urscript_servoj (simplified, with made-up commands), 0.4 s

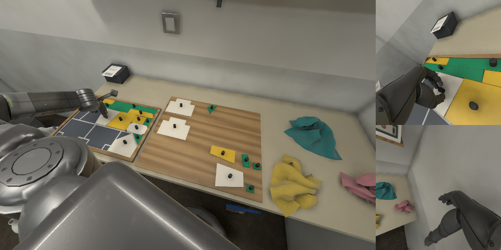R joints 159 58 -103 75 -95 115 -145, 347 -463 623, 0 0 -100, 87 -50 0, 96, tips 15 -12 123, 21 106 124, 4 106 125, -13 107 122, -28 104 102. L joints 83 105 -117 100 36 -48 93, 245 683 36, 1 4 -100, -40 -92 -4, 19, tips 15 -30 124, 24 -64 125, 6 -64 125, -10 -41 57, -22 -42 52. Torso joints 366. Base. Head 33 52. Camera 54 42 601, 51 33 -79, 55 -84 0
right: servoj([2.7761, 1.0135, -1.8032, 1.3131, -1.6530, 2.0131, -2.5323])
right: rq_move(0)
right: set_thumb([0.015, -0.012, 0.123])
right: set_index([0.021, 0.106, 0.124])
right: set_middle([0.004, 0.106, 0.125])
right: set_ring([-0.013, 0.107, 0.122])
right: set_little([-0.028, 0.104, 0.102])
left: servoj([1.4523, 1.8400, -2.0455, 1.7420, 0.6299, -0.8301, 1.6318])
left: rq_move(204)
left: set_thumb([0.015, -0.030, 0.124])
left: set_index([0.024, -0.064, 0.125])
left: set_middle([0.006, -0.064, 0.125])
left: set_ring([-0.010, -0.041, 0.057])
left: set_little([-0.022, -0.042, 0.052])
set_torso([0.366])
set_base([0.000, 0.000, 0.0000])
set_head([0.5767, 0.9080])

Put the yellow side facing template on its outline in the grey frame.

right: servoj([2.7758, 1.0122, -1.8032, 1.3112, -1.6530, 2.0129, -2.5329])
left: servoj([1.4677, 1.8956, -1.9694, 2.0178, 0.6017, -0.9491, 1.5322])
left: rq_move(187)
left: set_thumb([0.015, -0.027, 0.124])
left: set_index([0.024, -0.068, 0.125])
left: set_middle([0.006, -0.067, 0.125])
left: set_ring([-0.010, -0.041, 0.065])
left: set_little([-0.021, -0.040, 0.058])
set_base([0.000, 0.000, -0.0002])
